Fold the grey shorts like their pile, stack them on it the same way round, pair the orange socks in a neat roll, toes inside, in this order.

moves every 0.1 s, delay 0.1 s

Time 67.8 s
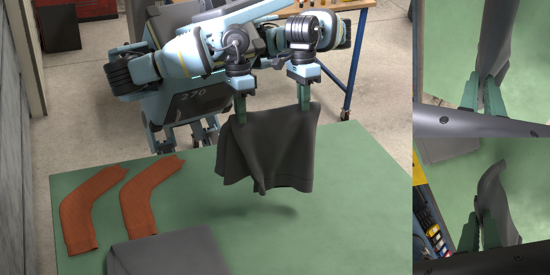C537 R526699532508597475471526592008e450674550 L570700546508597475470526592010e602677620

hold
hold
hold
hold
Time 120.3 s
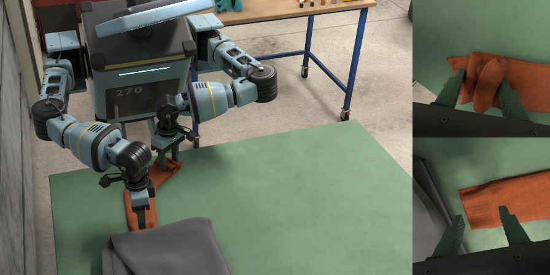C537 R458767511500600500476500597052e393711554 L471778582498600497439496421049e547711603

R496489501499501500500 L497501497500500500493
R495488501 L497501496500500500494
R494487502499500500503e491491500 L497501496500500500493
R493487502e491490500 L496501496500500500493
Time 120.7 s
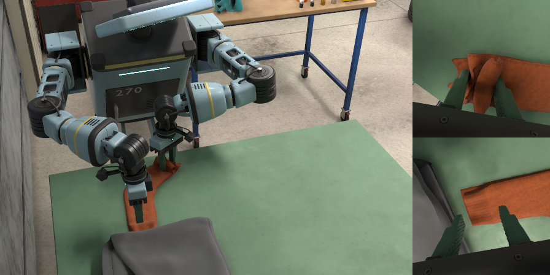C537 R456761512500600499476501597052e390708554 L470778581498600497439496421036e545711602

R492487502e490490501 L496501496500500500493
R491486503499500500500e487492501 L496501495501500500493
R489487503 L497502496501500500493
R488487503499500500500 L497502496
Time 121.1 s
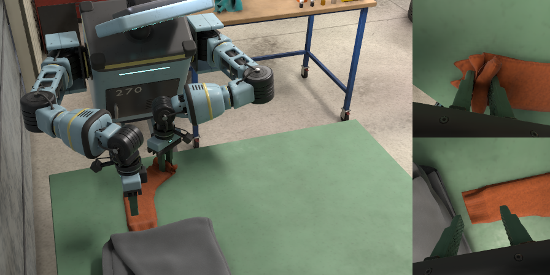C537 R452755513501600497476503597055e386704554 L469778579498600497439496421022e544711601

R488485503498500499503 L497501496500500500493
R488485504 L497501497
R486486504499500500500 L497502497500500500496
R486485504498500500500
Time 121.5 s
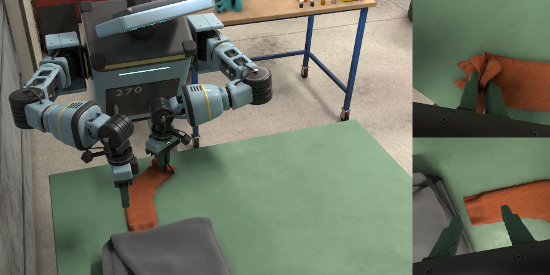C537 R446748515501600495476505597058e377701555 L468777577498600497439497421008e542711601

R485484504498500499500 L499501499500500500497
R484484504498500499500
R485485504498500500503 L500502500
R491491503
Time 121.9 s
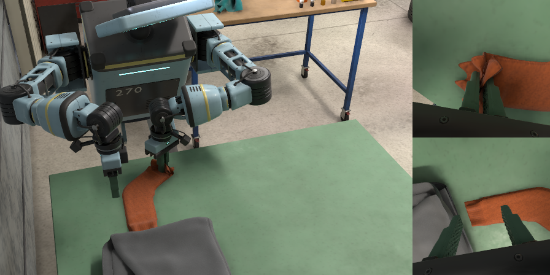C537 R440742516502600492476508597058e371699556 L467777577498600497439496421007e542711600

hold
hold
hold
hold
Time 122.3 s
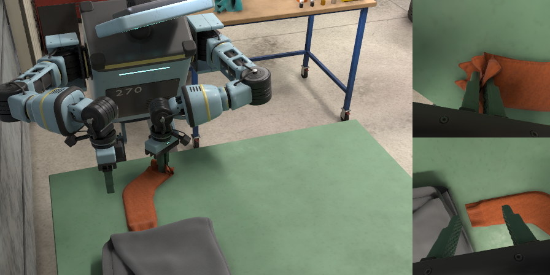C537 R438740517502600491476509597061e369698556 L467778577498600497439496421007e542711600

hold
L501498500500501500500
L503495500501502500500
L505494500501503499500
L507494500501503499500e503492502
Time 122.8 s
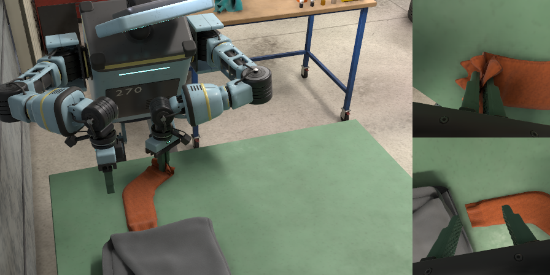C537 R438740517502600491476509597061e369698556 L468776577498600498437497422007e542711601

L508495500500503500500
L510496499500504500500
L512497499501506499500
L513498499501506499500
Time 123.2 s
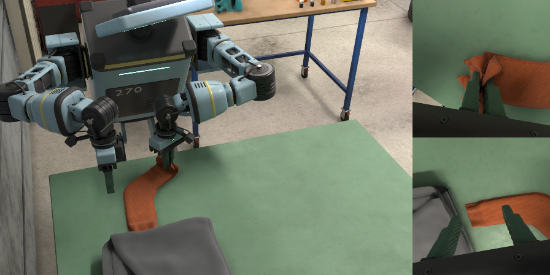C537 R438740517502600491476509597061e369698556 L472774577499600499432498426007e545708602

L516499499500507499500
L519499500500509500500
L522499500501509500500
L523500499501510499500
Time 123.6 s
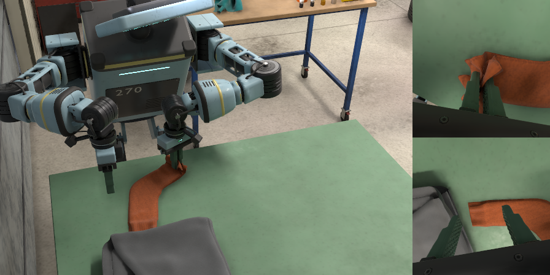C537 R438740517502600491476509597061e369698556 L480774577499600499424499435007e550708605

L523500499500510499500
L523500499500509500500
L523499499501509500500
L523500499501510499500e514497512
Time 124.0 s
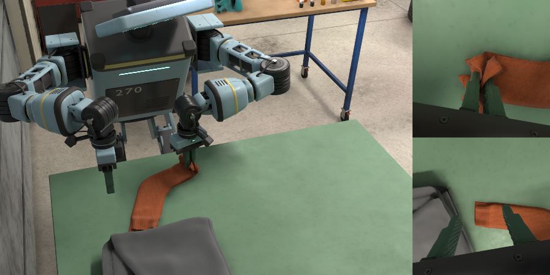C537 R438740517502600491476509597061e369698556 L490774576500600500416500446007e558708611

L524500499500510499500e514496513
L525500499500509500500e515497515
L526499499500509500500e517500517
Re499498501 L526500499500509500500e516501517
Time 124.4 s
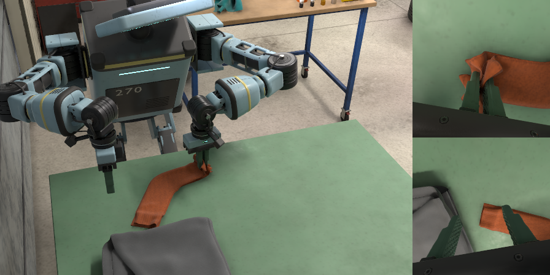C537 R438740517502600491476509597061e369698556 L502773576500600500408500461007e566707619

L525500499500509500500e514500516
L525499498500508500500
L526500499500507499500
L526501499500507499500
